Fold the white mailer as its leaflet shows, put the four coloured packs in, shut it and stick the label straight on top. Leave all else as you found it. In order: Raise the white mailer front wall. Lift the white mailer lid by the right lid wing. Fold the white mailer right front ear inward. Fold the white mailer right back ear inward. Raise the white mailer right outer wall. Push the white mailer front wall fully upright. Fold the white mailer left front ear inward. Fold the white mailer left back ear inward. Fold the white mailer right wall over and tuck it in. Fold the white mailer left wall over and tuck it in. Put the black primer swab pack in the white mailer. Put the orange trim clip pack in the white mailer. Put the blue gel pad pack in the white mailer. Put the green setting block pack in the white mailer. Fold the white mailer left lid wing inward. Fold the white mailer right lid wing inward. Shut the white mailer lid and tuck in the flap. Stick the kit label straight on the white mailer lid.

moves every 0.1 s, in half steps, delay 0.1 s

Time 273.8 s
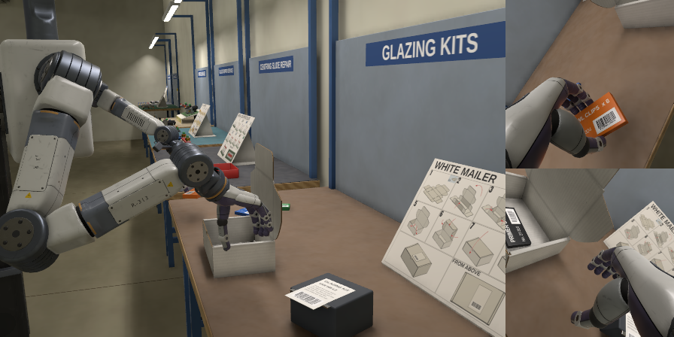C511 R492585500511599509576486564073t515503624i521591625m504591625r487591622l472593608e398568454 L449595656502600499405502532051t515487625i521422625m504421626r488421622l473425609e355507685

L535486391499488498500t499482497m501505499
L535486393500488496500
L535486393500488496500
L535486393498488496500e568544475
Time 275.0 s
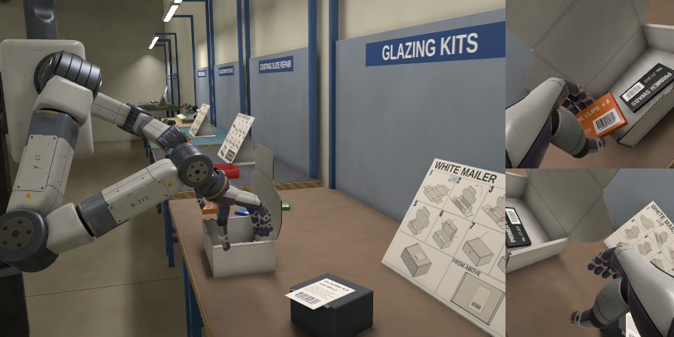C511 R492585500511599509576486564073t515503624i521591625m504591625r487591622l472593608e398568454 L471590586508600499401508507051t514487624i521422625m504421626r488421622l473425609e398532663

L532506390501490497500e569532403
L534512393499490498500e560530398
L535540419500490504500e541532410
L537572452498490510500t501481498i500510499r499502500e524532424
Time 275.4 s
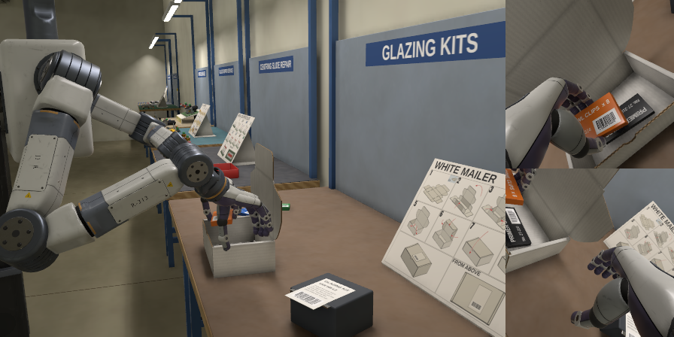C511 R492585500511599509576486564073t515503624i521591625m504591625r487591622l472593608e397568454 L478592563509600500400509499051t514487624i521422625m504421626r488421622l473425609e413539642

L531586481499492512500e510528447
L523582498499496512500
L512562506
L502542504
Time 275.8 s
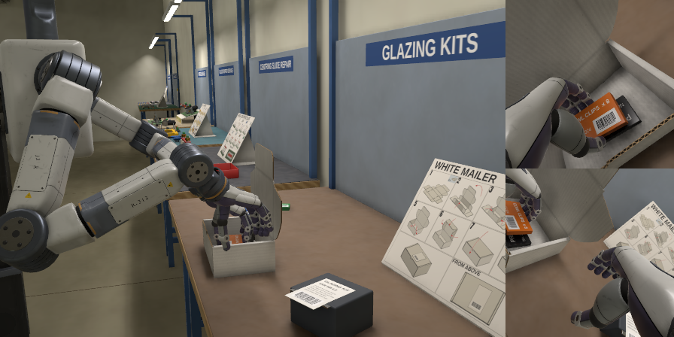C511 R492585500511599509576486564073t515503624i521591625m504591625r487591622l472593608e397568454 L483609559500600499400500494051t515487625i521422625m504421626r487421622l473425609e416545630

L498520501
L500508500500500500500
hold
hold
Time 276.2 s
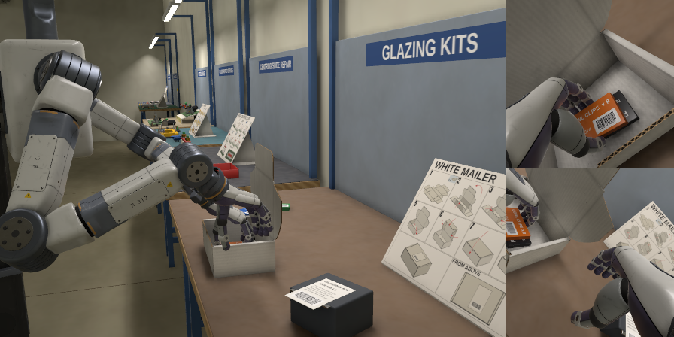C511 R492585500511599509576486564073t515503624i521591625m504591625r487591622l472593608e397568454 L483613559500600499400500494051t515487625i521422625m504421626r487421622l473425609e415548628

Lt501490499i500506499m500503499r500502500
Lt500499500i500501500m500501500r500501500
Lt500502500i500498500m500498500r500498500l500498500
Lt500503500i500496500m500496500r500495500l500495500
Lt500508500i500490500m500490500r500491500l500488500
Lt500509500i500491500r500491500l500485499
Lt500505500
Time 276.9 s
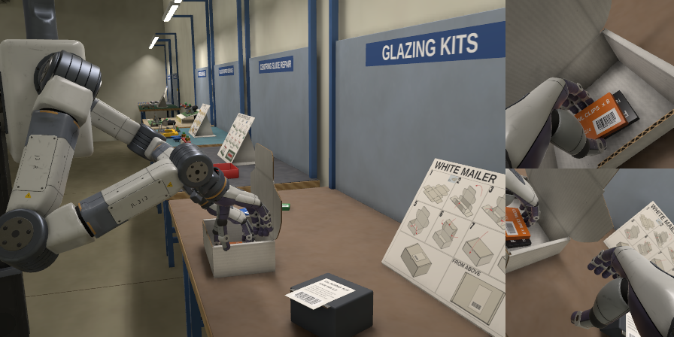C511 R492585500511599509576486564073t515503624i521591625m504591625r487591622l472593608e397568454 L483613559500600499400500494060t515492625i521417626m504416626r487416622l473420610e415548628

Lt500501500
L498484501t500498500
L496454500501500497500
L489426501501500493500e507472525
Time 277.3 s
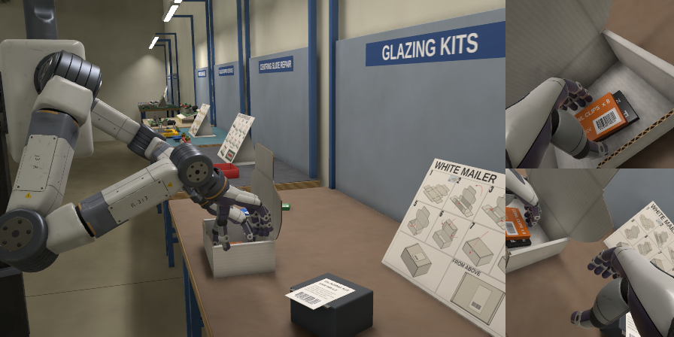C511 R492585500511599509576486564073t515503624i521591625m504591625r487591622l472593608e397568454 L483612560500600499400500494071t515496625i521411625m504411626r487410622l473408608e415547629

L477410502501502488500e505468538
L466416523500500487500r501500500e493472550
L460438556500492491500e474482563
L463464586498482496500t500503500i500498500m500498500r500498500l500498499e461488572
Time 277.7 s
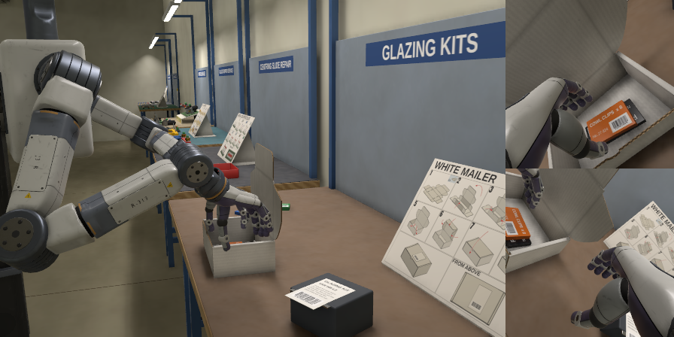C511 R492585500511599509576486564073t515503624i521591625m504591625r487591622l472593608e397568454 L479595561508600500400508495070t515495625i521411625m504411626r487410622l473408608e415542636

L466484602498478501500e452492571
L471496607499478503500e448492569
L471498607500478504500e445490566
L477500606500476504500e444488560
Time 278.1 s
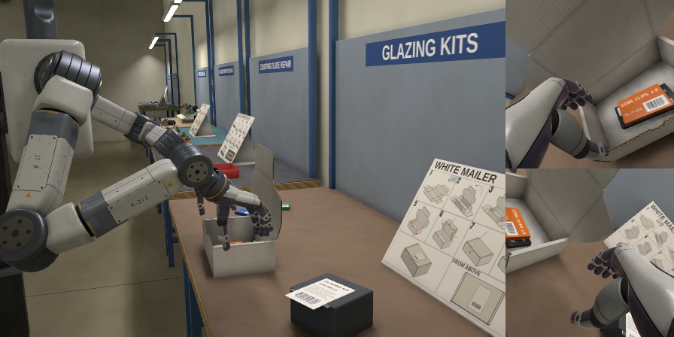C511 R492585500511599509576486564073t515503624i521591625m504591625r487591622l472593608e397568454 L472590581509600500402509480074t515498625i521409625m504409626r487408622l473407607e406540652

L487500608500476504500e446484554
L498502609499476503500e452482547
L508504607499476503500e458484538
L521508605499476503500t500503500i500497500m500497500r500497500l500498499e467484529
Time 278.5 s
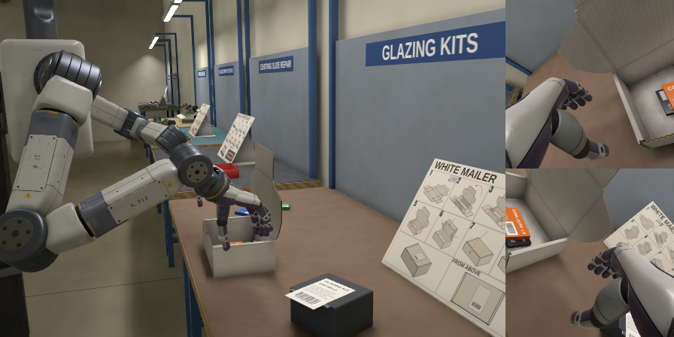C511 R492585500511599509576486564073t515503624i521591625m504591625r487591622l472593608e397568454 L469590604507600501407506464074t515498625i521409625m504409626r487408622l473406607e394536663

L531510603499476503500
L540510603499476503500
L544512598499478503500
L547512599499478503500e506488504
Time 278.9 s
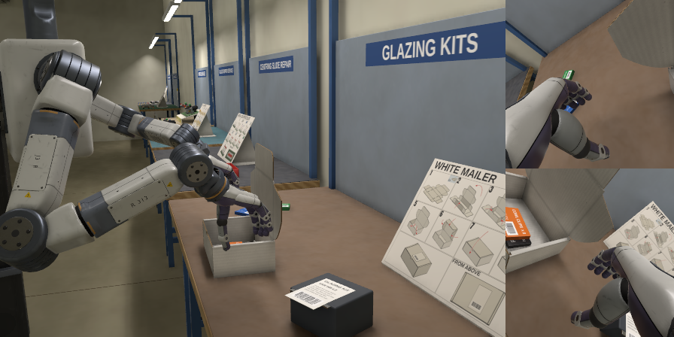C511 R492585500511599509576486564073t515503624i521591625m504591625r487591622l472593608e397568454 L475591626504600500415504448080t515501625i521406626m504406626r487406622l473405606e389534668

L546512598499478503500e513490498
L548510597501476502500e519492493
L547512595501476502500e524494489
L546512593499478503500t500502500i500497500m500497500r500497500l500498499e528494485
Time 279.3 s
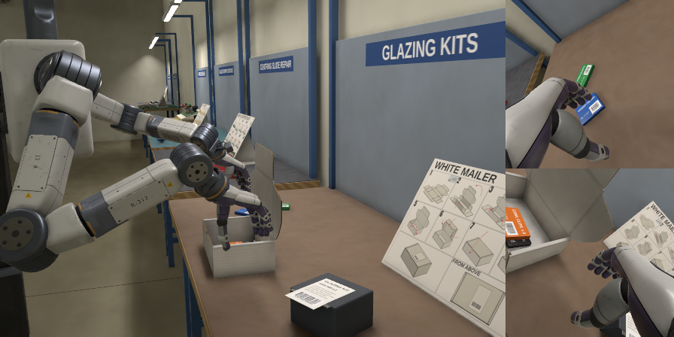C511 R492585500511599509576486564073t515503624i521591625m504591625r487591622l472593608e397568454 L485594648502600500425501434080t515501625i521406626m504406626r487406622l473404606e391532668

L545510591498480501500e533494482
L535508570500484500500
L517504536
hold
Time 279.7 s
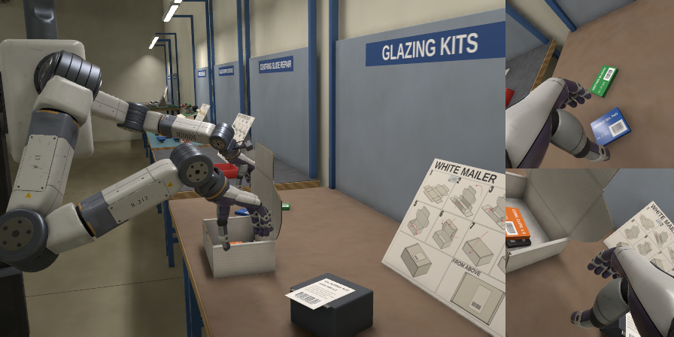C511 R492585500511599509576486564073t515503624i521591625m504591625r487591622l472593608e397568454 L494596666500600499435499424085t514503625i521403625m504403626r487403622l473403605e397531664

hold
hold
L498532501
L496562500
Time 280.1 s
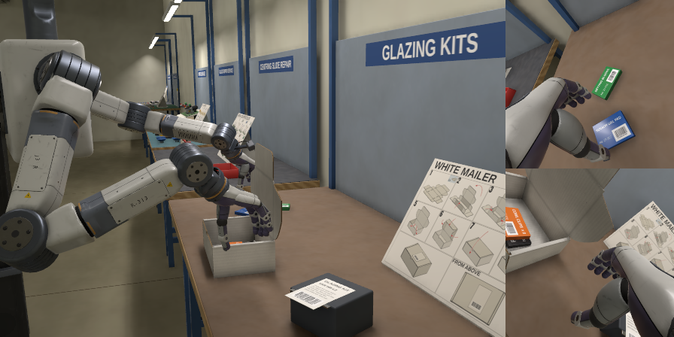C511 R492585500511599509576486564073t515503624i521591625m504591625r487591622l472593608e397568454 L495596667500600500436500423085t514503625i521403625m504403626r487403622l473402605e398531664

L495576498501500502500
L497570499r500501499l500501501
L497562499502498499500t501495501i499503501m500501500
L500546500t501500500i499500500m500499500
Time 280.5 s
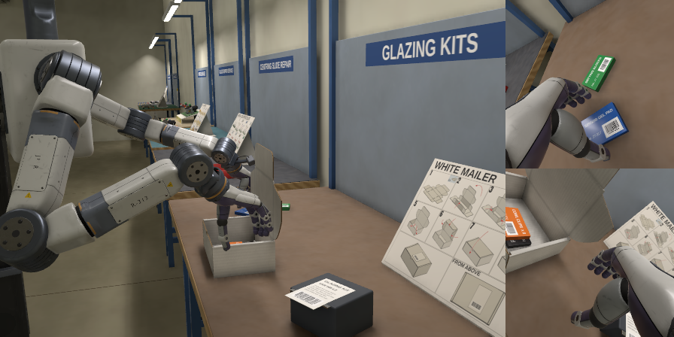C511 R492585500511599509576486564073t515503624i521591625m504591625r487591622l472593608e397568454 L494610667499600500436499423085t514503625i521403625m504403626r487403622l473402605e399537660

L500524500t501495501i500503501m500501500
L500508500t500489501i500506501m500503500
Lt500484501i500509501m500505500
Lr500504500l500503501
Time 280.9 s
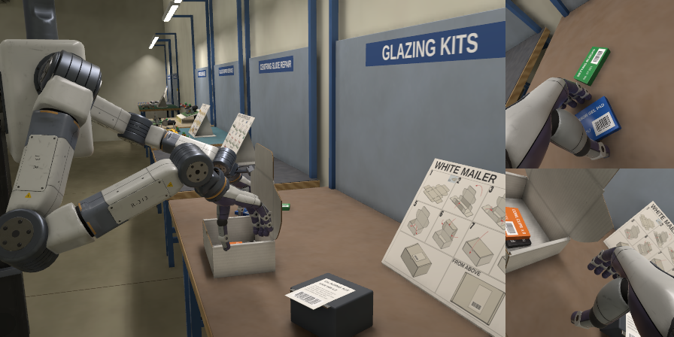C511 R492585500511599509576486564073t515503624i521591625m504591625r487591622l472593608e397568454 L494617667500600500436500423078t515498626i521406627m504404626r487404621l473403606e400540657

Lt500490500i500504500m500503500r500506500l500505502
Lt500493499i500504499m500504499r500507500l500505502
Lt500493498i500504499r500505500l500504502
Lt501493498i500505499m500505499r500505500l500504501
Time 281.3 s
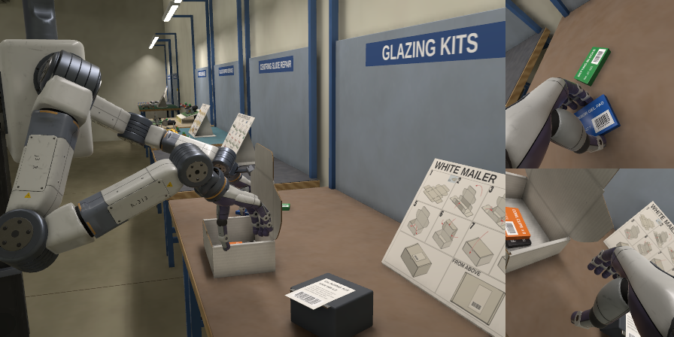C511 R492585500511599509576486564073t515503624i521591625m504591625r487591622l472593608e397568454 L494616667500600500436500423059t515486626i521414627m504409625r487409621l473408608e400540657

Lt501489498i500510499m500508500r500509500l500509501
Lt501489498i500512499m500509500r500509500l499509500
Lt501487498i500513499m500508500r501502500l499507499
Lt500485497r501501500l499504499
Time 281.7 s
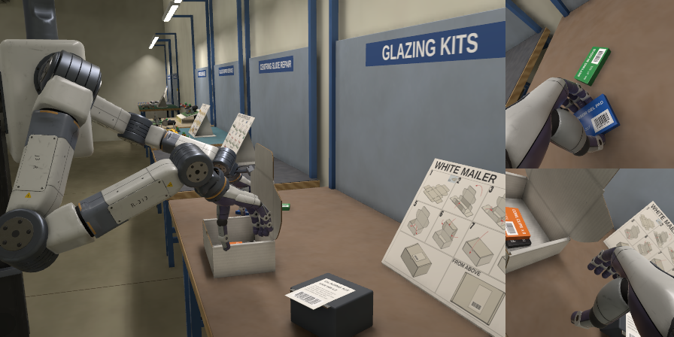C511 R492585500511599509576486564073t515503624i521591625m504591625r487591622l472593608e397568454 L494617667500600500436500423054t516485625i521417626m504416625r487416621l473418610e400540657

Lt500483497i500510499
hold
L500494500r500501500
L500468500e497480517
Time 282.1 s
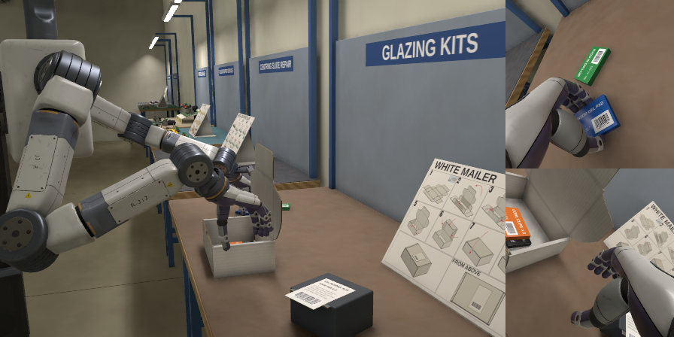C511 R492585500511599509576486564073t515503624i521591625m504591625r487591622l472593608e397568454 L494617667500600500436500423053t516485624i521418626m504417625r488416621l472422609e400540657

L498436496500502500500e491466528
L491418480500506500500e481464535
L479420457500510500500e475468536
L466440432499516498500
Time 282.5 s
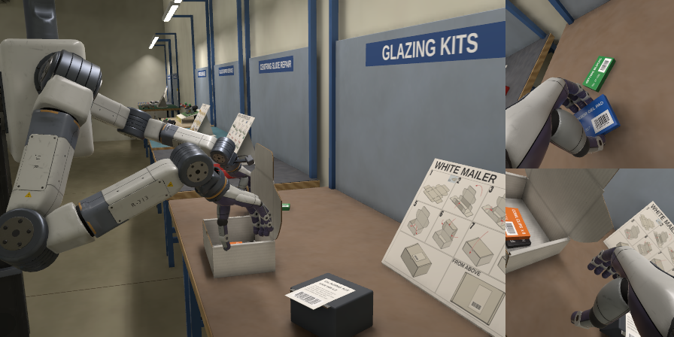C511 R492585500511599509576486564073t515503624i521591625m504591625r487591622l472593608e397568454 L493606665500600501435501424053t516485624i521418626m504417625r488416621l472422609e397535662

L458464411501520497500
L454480402502522499500
L453484401500522500500
L454486402499524498500e486502507
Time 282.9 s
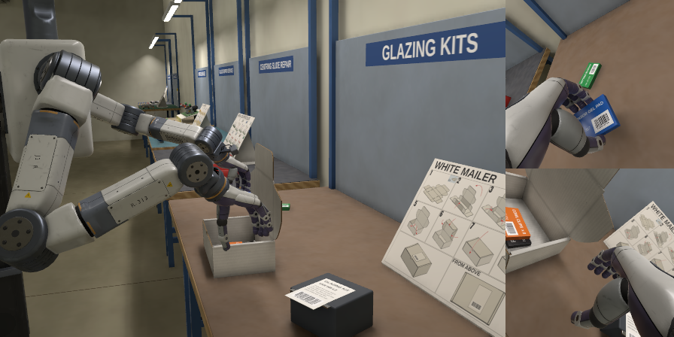C511 R492585500511599509576486564073t515503624i521591625m504591625r487591622l472593608e397568454 L485596648502600502425503433053t516485624i521418626m504417625r488416621l472422609e391533667

L453486401501524497500e493502503
L453484401501522497500e497506499
L457486399500524500500e506508493
L464488400500524500500
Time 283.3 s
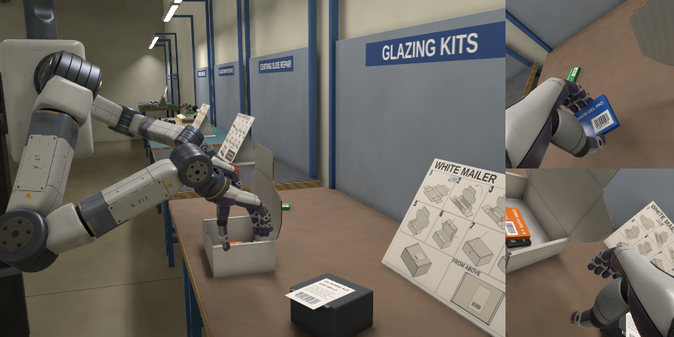C511 R492585500511599509576486564073t515503624i521591625m504591625r487591622l472593608e397568454 L475592627505600502415505447053t516485624i521418626m504417625r488416621l472422609e389534668

L471490396501524497500
L483492393501524497500
L493494391501524497500t500485498e547514460
L506498391502524499500e555510452
